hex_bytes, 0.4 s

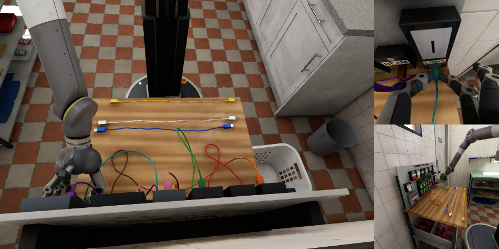R -235 696 103, -1 73 -69, -100 5 7, 11, tips 0 -20 176, 30 94 176, 0 14 178, -30 94 177. Camera 1565, 10 88 47, 99 -11 0

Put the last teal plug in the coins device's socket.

8197F5820800800800FF68008477E38008008008007A67D08008067F2
